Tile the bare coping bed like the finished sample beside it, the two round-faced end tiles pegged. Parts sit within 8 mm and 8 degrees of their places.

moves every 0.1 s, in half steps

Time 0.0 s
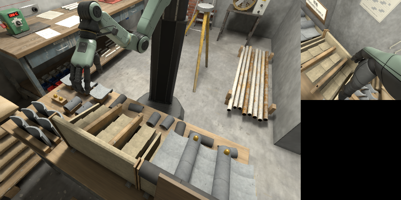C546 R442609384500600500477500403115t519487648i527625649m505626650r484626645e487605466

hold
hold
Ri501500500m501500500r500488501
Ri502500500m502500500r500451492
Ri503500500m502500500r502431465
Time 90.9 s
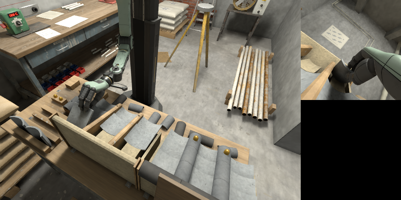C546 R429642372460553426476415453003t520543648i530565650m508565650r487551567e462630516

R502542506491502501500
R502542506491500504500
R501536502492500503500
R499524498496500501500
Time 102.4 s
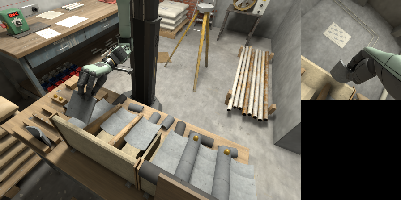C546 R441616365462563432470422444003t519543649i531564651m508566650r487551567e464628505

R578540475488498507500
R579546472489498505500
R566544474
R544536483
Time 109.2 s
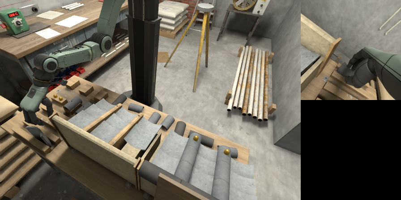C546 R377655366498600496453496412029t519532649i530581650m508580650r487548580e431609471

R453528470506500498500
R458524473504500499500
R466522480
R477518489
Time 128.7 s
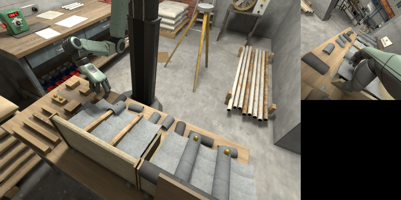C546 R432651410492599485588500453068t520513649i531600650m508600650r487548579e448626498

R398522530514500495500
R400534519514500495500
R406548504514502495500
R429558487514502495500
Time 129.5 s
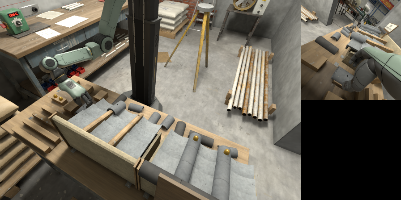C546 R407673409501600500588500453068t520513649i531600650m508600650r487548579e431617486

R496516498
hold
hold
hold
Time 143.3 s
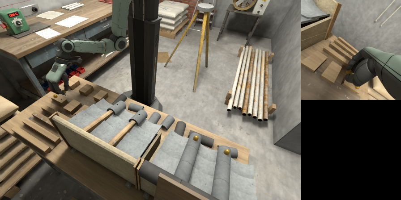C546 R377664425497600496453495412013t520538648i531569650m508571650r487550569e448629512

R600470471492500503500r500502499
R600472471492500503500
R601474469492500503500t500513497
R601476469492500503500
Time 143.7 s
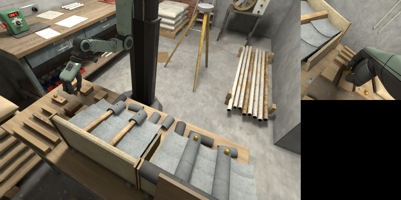C546 R400658418493599491453489413013t520538649i531569650m508571650r487552568e459630519

R601476469492498503500
R601476469492498503500
R601478469490500503500
R601480469490500503500
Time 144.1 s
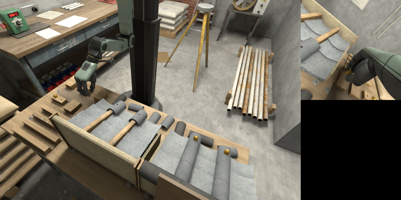C546 R422652411490598484453481414013t520538649i531569650m508571650r487552568e463630525

R601480469492498503500
R600482467492498503500
R600482464490500503500
R600484467490500503500
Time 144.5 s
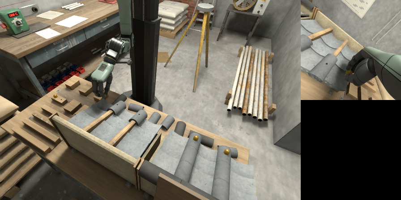C546 R442649404487597478454475415013t520538649i531569650m508571650r487552568e463630526

R598486468492498503500
R588488471494498502500
R567490476494500502500
R541494485
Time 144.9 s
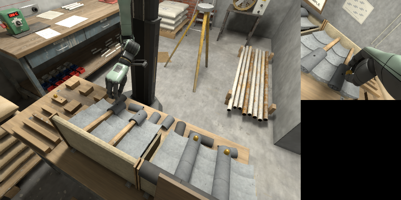C546 R462646398484595473455468417013t520538649i531569650m508571650r487552568e464630521

R518496494499498498500
R504498499499498498500
R498500501
hold
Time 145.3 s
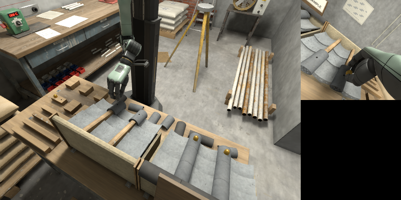C546 R463645397485595472455468417013t520538649i531569650m508571650r487552568e464630520

R499500498
R498504497500500497500
R498508494
R495512494
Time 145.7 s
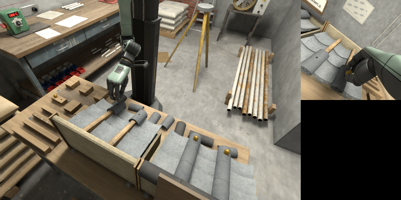C546 R462647396486595472455469416013t520538649i531569650m508571650r487552568e464630519

R496516495
R498516497
R498516497
R498516497
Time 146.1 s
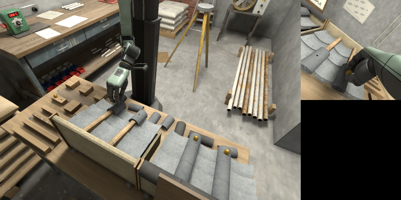C546 R462651395486595472455469416013t520538649i531569650m508571650r487552568e464630520

R498516497
R498512497
R498510497
hold
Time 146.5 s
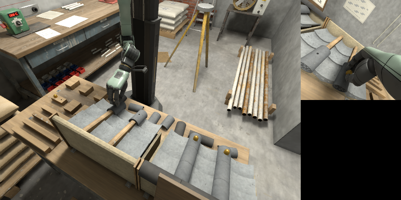C546 R461653395486595472455469416013t520538649i531569650m508571650r487552568e464630520

hold
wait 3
R501498502
hold
hold
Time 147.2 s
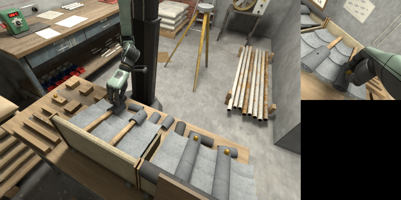C546 R461653395486595472455469416013t520538649i531569650m508571650r487552568e464630520

R500502500t500512497i499495498
Rt500505499i500498499m500497499
R500502500t500499500i500501500m500501500
hold
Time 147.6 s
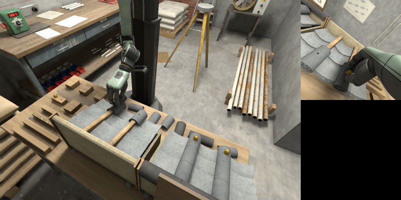C546 R461653395486595472455469416015t520536649i531570650m508572651r487552568e464630520

Ri500501500m500501500
Rt500499500i500501500
Rt500498500i500502500m500502500
Rt500495500i499507500m500507500r500499502
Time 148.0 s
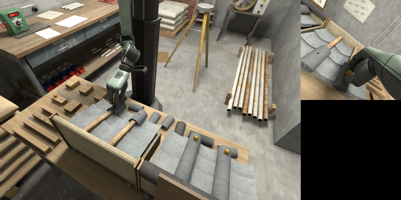C546 R461653395486595472455469416019t519535649i531572650m508574651r487552568e464630520

Rt500495500i500507500m500506500r500498506
Rt500496500r500499506
Rt500497499m500500499r500499507
R500496500t500496499i500502500m500502499r500499506
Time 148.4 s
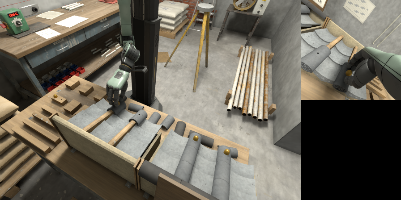C546 R461653395486595472455469416029t519530648i531579650m508578650r487549576e464630520

R501488502t500495500i500505500m500505500
R500480507t500495500i500507500m500507500r500499502
R497470512502500499500t500498501
R476476518503500498500t500501500
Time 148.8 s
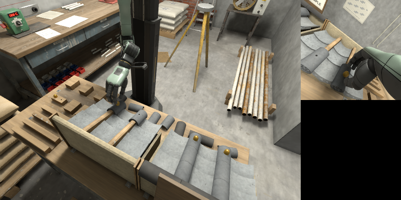C546 R461648397486595473455470416041t519525649i531585650m509585650r487548579e464630520

R438498523506500498500
R411516528508500497500
R402520532506500495500
R400520533508498497500
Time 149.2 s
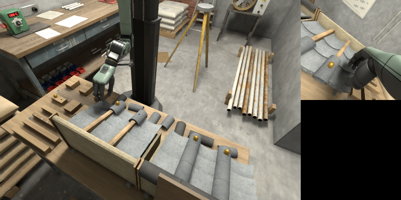C546 R442651403490597478454476414040t519527648i531586650m509586650r487548579e463630525

R400520533508498497500
R403520534506500498500
R403522534506502498500
R403524534508500497500
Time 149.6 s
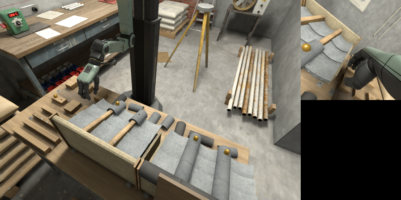C546 R420656411493598483454481413040t519527648i531586650m509586650r487548579e463630526

R403524534508500497500
R403526534509502499500
R404528535509502499500
R403526534506500498500
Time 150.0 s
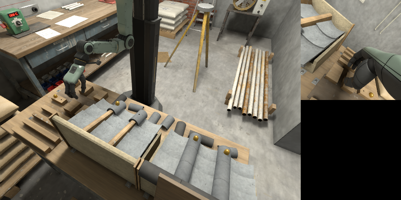C546 R399662419495599489454488412040t519527648i531586650m509586650r487548579e461630522

R406528534506500498500
R406528534509502499500
R406528534509502499500
R403528534507502500500
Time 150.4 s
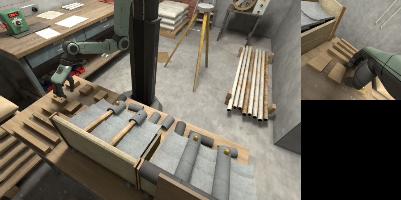C546 R378669426498600494454494412040t519527648i531586650m509586650r487548579e453630516

R403528534506502498500
R405526532508502497500
R409524532509502499500
R421520528507502500500
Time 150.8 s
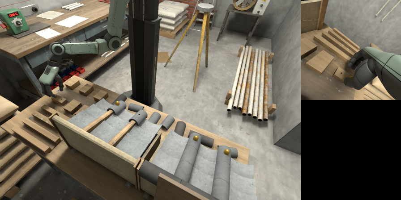C546 R357675434500600499453500412040t519527648i531586650m509586650r487548579e440627510

R444514521
R467508512
R488504504
R498500501
